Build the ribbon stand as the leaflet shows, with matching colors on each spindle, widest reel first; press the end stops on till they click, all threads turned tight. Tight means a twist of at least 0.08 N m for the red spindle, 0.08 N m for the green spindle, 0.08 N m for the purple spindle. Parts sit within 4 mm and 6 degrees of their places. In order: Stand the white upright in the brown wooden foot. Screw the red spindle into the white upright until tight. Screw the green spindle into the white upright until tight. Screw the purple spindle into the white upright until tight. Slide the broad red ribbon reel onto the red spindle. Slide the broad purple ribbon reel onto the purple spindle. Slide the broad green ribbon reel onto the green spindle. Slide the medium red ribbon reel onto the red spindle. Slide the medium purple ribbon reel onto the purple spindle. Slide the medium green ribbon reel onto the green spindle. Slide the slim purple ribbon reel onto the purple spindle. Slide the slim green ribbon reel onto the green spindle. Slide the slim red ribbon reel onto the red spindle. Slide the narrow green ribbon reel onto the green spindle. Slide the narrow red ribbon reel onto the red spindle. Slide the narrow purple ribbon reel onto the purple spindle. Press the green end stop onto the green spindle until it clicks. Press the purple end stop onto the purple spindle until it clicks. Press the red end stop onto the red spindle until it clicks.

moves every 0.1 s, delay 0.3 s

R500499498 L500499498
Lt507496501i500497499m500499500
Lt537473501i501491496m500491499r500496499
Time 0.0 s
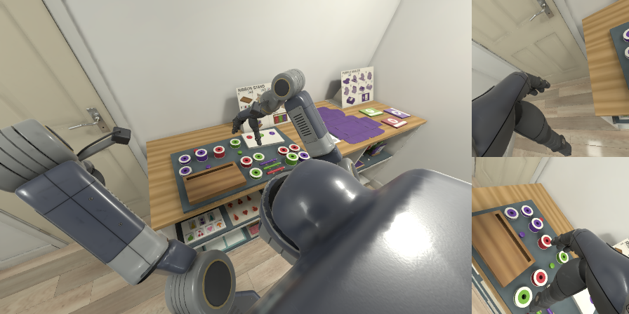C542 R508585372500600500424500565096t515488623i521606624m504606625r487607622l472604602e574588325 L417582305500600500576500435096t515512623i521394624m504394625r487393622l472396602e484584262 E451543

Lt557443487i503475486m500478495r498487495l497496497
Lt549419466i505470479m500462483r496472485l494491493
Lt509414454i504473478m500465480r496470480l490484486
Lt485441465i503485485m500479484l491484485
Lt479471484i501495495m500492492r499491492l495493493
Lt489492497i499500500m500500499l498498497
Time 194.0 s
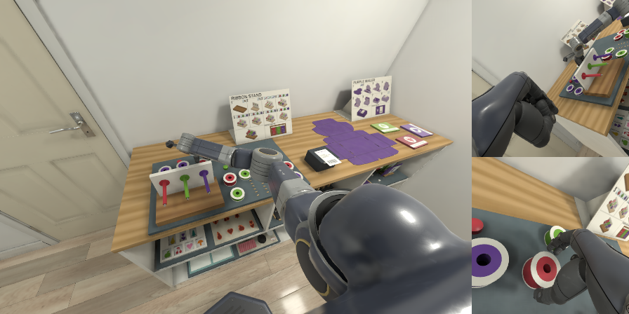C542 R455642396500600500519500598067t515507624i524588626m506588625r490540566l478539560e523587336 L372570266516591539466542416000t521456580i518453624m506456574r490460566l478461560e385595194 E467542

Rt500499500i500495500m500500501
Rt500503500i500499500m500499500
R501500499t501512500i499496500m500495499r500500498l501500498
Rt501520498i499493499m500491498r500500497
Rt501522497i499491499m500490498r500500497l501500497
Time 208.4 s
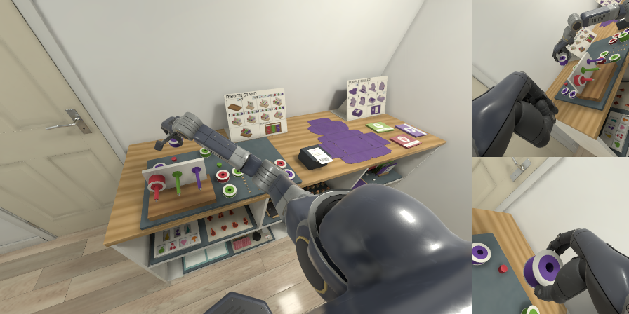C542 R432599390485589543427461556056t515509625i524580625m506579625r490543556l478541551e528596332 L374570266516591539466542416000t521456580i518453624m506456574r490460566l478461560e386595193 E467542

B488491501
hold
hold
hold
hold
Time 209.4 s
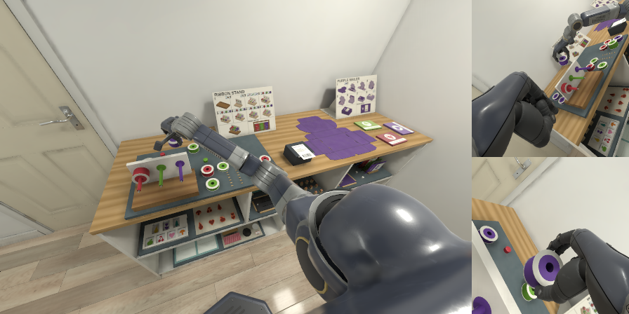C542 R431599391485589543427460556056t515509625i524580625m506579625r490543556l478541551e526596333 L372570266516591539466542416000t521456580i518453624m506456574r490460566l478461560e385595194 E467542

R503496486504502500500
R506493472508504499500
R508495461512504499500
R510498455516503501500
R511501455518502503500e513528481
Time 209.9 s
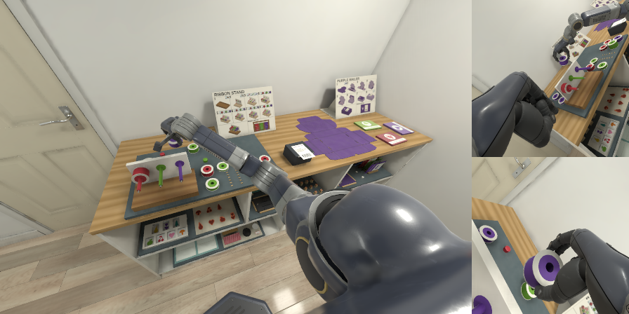C542 R431598387486587547428458556056t515509625i524580625m506579625r490543556l478541551e527599331 L372570266516591539466542416000t521456580i518453624m506456574r490460566l478461560e385595193 E467542

R512505458518501503500
R512509461518500504500
R512511464517499505500
R512514466517498506500e523530463
R513516468517498506500e526527459
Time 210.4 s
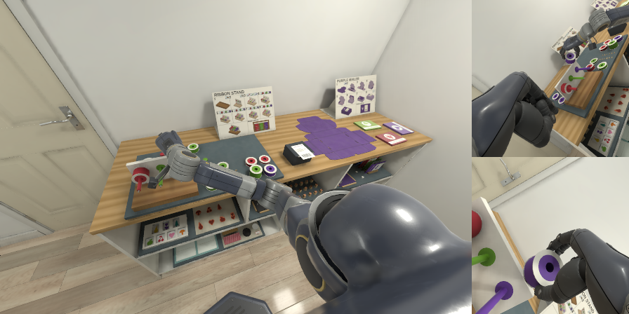C542 R436597367486570570432442545056t515509625i524580625m506579625r490543556l478541551e532611323 L372570266516591539466542416000t521456580i518453624m506456574r490460566l478461560e385595194 E467542

R512519470517498507500e526524456
R511521473517498507500e526517460
R511524475517497506500e525507475
R511528477517497506500e522497496
R511533481516498507500
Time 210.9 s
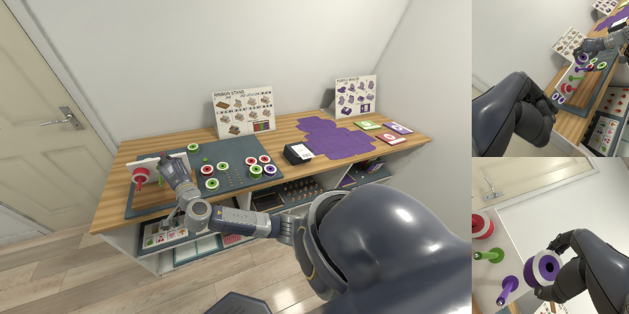C542 R442605348476539589441422518056t515509625i524580625m506579625r490543556l478541551e548629297 L372570267516591539466542416000t521456580i518453624m506456574r490460566l478461560e385595194 E467542

R511535486516498507500
R509531491513498505500
R507524496508499503500
R503513505504500501500
R499504512
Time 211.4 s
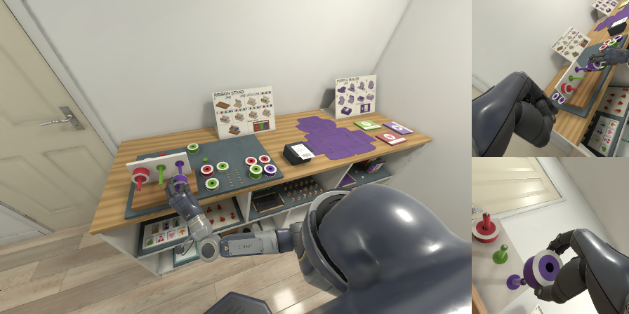C542 R447619338469509595450414491056t515509625i524580625m506579625r490543556l478541551e555627299 L372570267516591539466542416000t521456580i518453624m506456574r490460566l478461560e385595194 E467542

R498500510
hold
hold
hold
hold
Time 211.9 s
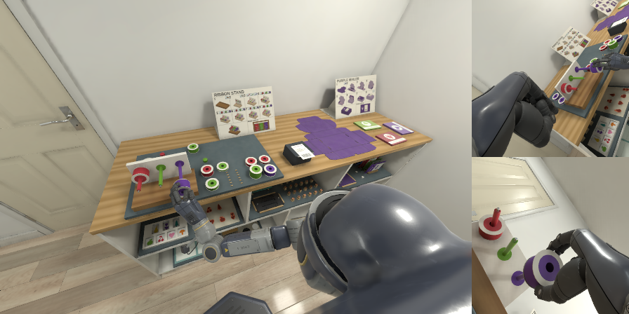C542 R447625340467500594453413484056t515509625i524580625m506579625r490543556l478541551e553626301 L372570267516591539466542416000t521456580i518453624m506456574r490460566l478461560e385595194 E467542

hold
R502499501
hold
R502500500
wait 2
R499499503
R497499507501501501500
R497500509
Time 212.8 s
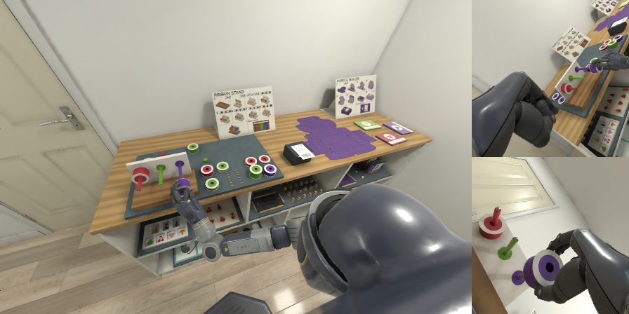C542 R447625341467500595452413484056t515509625i524580625m506579625r490543556l478541551e553626301 L372570267516591539466542416000t521456580i518453624m506456574r490460566l478461560e385595194 E467542

R497500510e494501500
R496499512501500500500e494500501
R496499515
R495499522
R493499527
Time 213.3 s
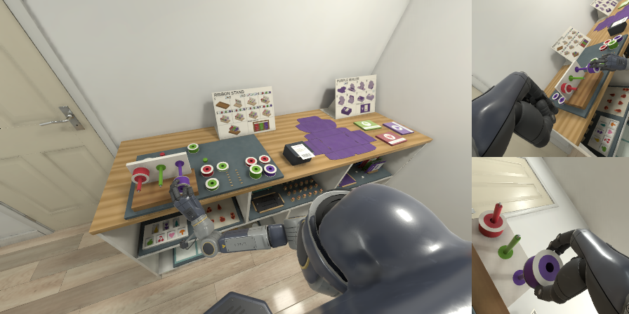C542 R445625345469499595453413484056t515509625i524580625m506579625r490543556l478541551e550626302 L372570267516591539466542416000t521456580i518453624m506456574r490460566l478461560e385595194 E467542

R491499529
R491499529
R493498527
R494498523
R496499517
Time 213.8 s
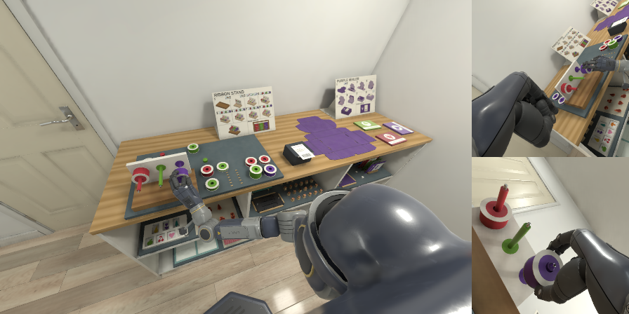C542 R441625357468499595453413483056t515509625i524580625m506579625r490543556l478541551e545624307 L372570267516591539466542416000t521456580i518453624m506456574r490460566l478461560e385596194 E467542

R498499512
R500499506
hold
hold
hold
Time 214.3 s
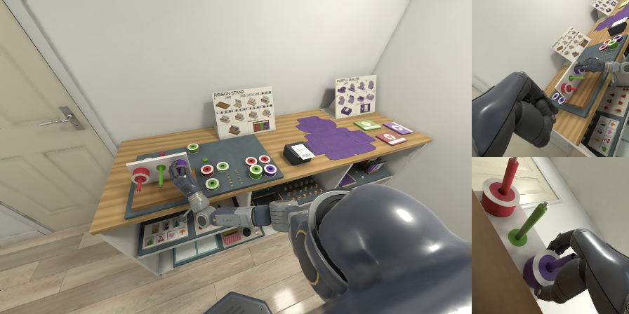C542 R437625369468499595453413483056t515509624i524580625m506579625r490543556l478541551e539620313 L372570266516591539466542416000t521456580i518453624m506456574r490460566l478461560e385596194 E467542

hold
R501500500500500501500t501513499i499494499m500493498
R501501499499500502500t500502500i500499500m500499500
R501501499499500502500t500499500i500501500m500501500
Rt500498500i500503500m500503500
Rt500497500i500504500m500504500
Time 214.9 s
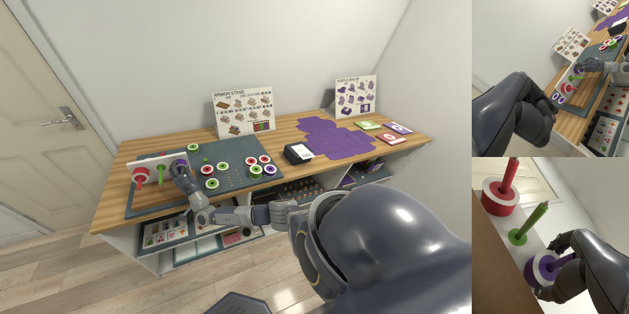C542 R437625369468499595454413484057t515508624i524580625m506579625r490543556l478541551e539620313 L372570267516591539466542416000t521456580i518453624m506456574r490460566l478461560e385596194 E467542

Rt500495500i500507500m500508500r500499501l500499501
Rt500492500i500511500m500512500r500499502l500499504
R502499498t500495500i500508500r500498506l500499503
R504498491501500499500r500499504l501499506
R507499482501500498500r500497504l501499504
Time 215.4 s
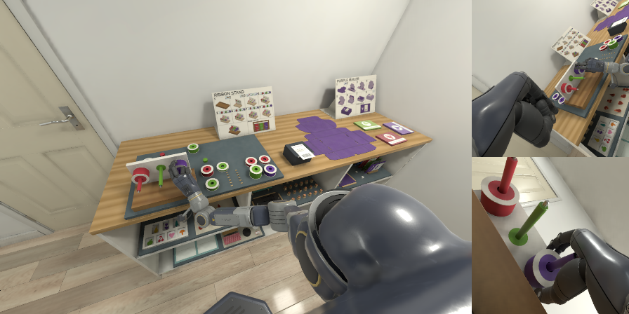C542 R437625369468499595455412484069t515503624i524587625m506587626r490542557l478541552e538620313 L372570266516591539466542416000t521456580i518453624m506456574r490460566l478461560e385596194 E467542

R512499470r500498503l501499504
R515499460r500499503
R516499455
R516499454
R513499463r500501501
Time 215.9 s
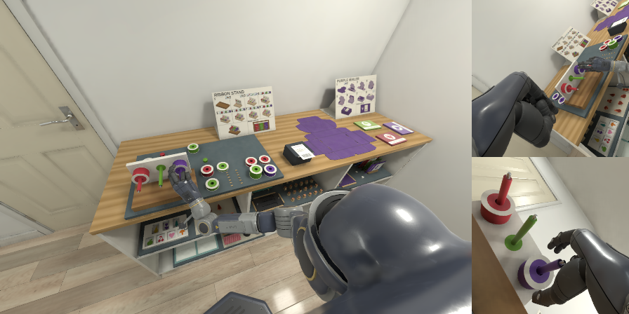C542 R441625357468499595453413484080t515499624i524593625m506594625r490539564l479539559e546624307 L372570266516591539466542416000t521456580i518453624m506456574r490460566l478461560e385596194 E467542

R510499475500501499500r500501502
R509498490495502497500t500506501i500497501m500497500r500501501
R509496502490503495500t500502500i500498500m500498500
R511494507488504494500t500506500i500497500m500497500l500500499
R514493509486505493500t500512500i499494500m500494500r500500497l500500498
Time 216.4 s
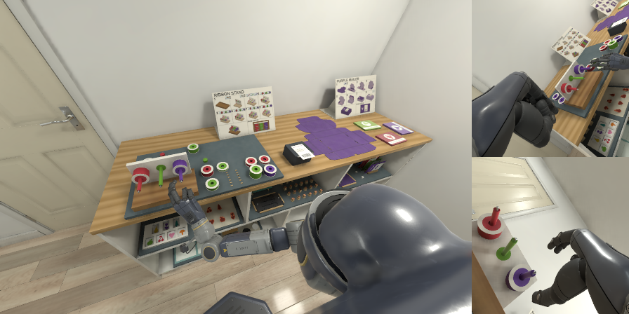C542 R447625340469501595452414485079t515500624i524593625m506594625r490540566l479539560e552627300 L372570267516591539466542416000t521456580i518453624m506456574r490460566l478461560e385596194 E467542

R516494510484505492500t500498500i500501500m500500499r500500501l500500501
R516494510484505492500m500502500r500500501l500500501
R517494511484505493500
R519495512484505494500
R521496512484505494500e504503490
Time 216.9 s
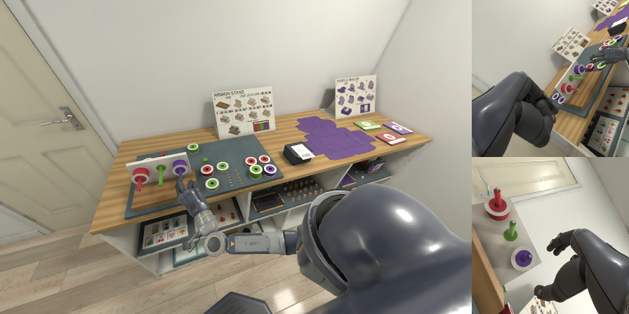C542 R455623345481532593439422515072t515504625i524591626m506591625r490540566l479539560e561627294 L372570267516591539466542416000t521456580i518453624m506456574r490460566l478461560e385596194 E467542

R522496513484504493500
R523497514484504494500
R525497515484505495500
R527498515483504495500
R528499516482504495500
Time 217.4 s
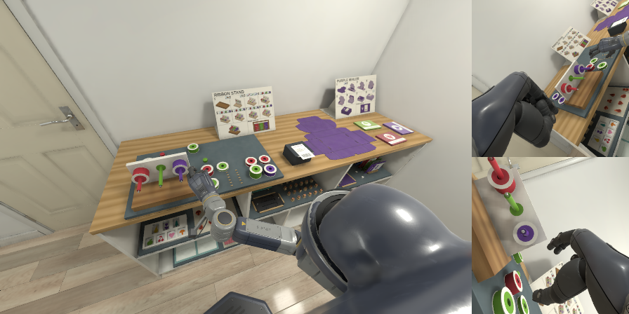C542 R465621352493558581433437539075t515502625i524592626m506592625r490540566l478539560e563627291 L372570267516591539466542416000t521456580i518453624m506456574r490460566l478461560e385595194 E467542

R530500518482504495500
R532500518483503496500
R534501519483502497500
R537501521482502498500
R540502523481502499500e521478517
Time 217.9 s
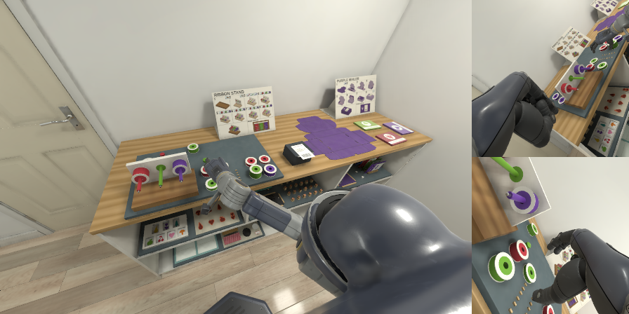C542 R481622360506581558432461562075t515502625i524592626m506592625r490540566l478539560e564625296 L372570267516591539466542416000t521456580i518453624m506456574r490460566l478461560e385595194 E467542

R541503524481500500500e523477514
R544504525482498501500e522479509
R545504526483497503500e520480507
R544504526484496505500
R541504524486494505500
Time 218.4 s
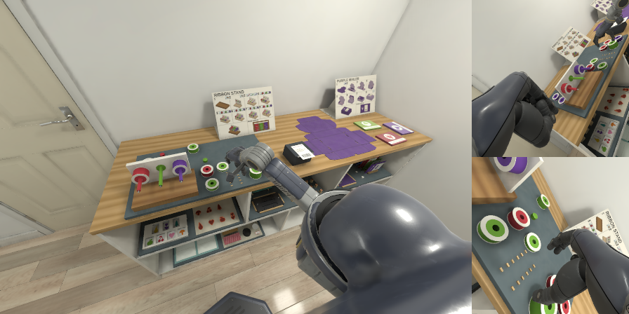C542 R502624372509596527432486572075t515502625i524592626m506592625r490540566l478539560e574615304 L372570267516591539466542416000t521456580i518453624m506456574r490460566l478461560e385595194 E467542

R532503518489494505500
R521502512493496504500
R510501506497498502500
R503500501
hold
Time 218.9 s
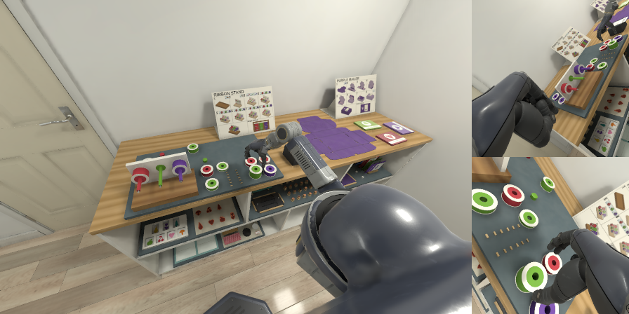C542 R523626385500600501426499567075t515502625i524592626m506592625r490540566l478539560e582605308 L372570267516591539466542416000t521456580i518453624m506456574r490460566l478461560e384595194 E467542

hold
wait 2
R500500498
hold
R500500499
hold
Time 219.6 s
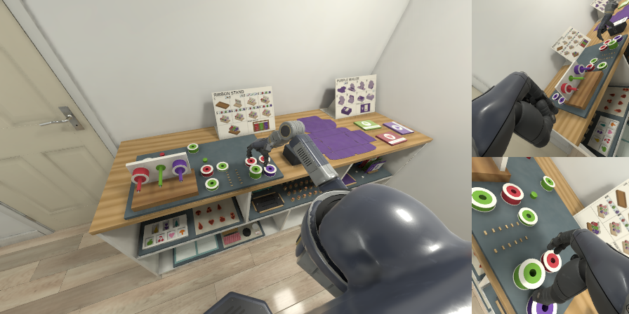C542 R524626385499600500425500567075t515502625i524592626m506592625r490540566l478539560e582605308 L372570267516591539466542416000t521456580i518453624m506456574r490460566l478461560e384595194 E467542

hold
R500512499
R500524499500500499500
R500530500e496510492
R500530500t500502500i500497500m500496500e496510492
R501525499t500503500m500495500e496509493
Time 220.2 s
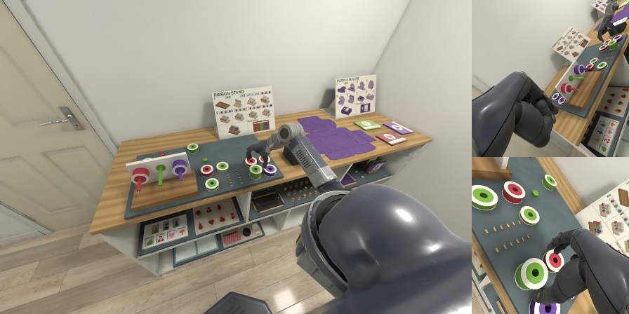C542 R523632385500600500425500567075t515502625i524592626m506592625r490540566l478539560e581607307 L372570267516591539466542416000t521456580i518453624m506456574r490460566l478461560e384595194 E467542

R501517499t500503500i500497500m500495500
R500508499t500503500i500496500m500495500
R500502499t500503500m500495500
R501500499t500503500i500496500m500495500
R501500499t500503500i500496500m500495500
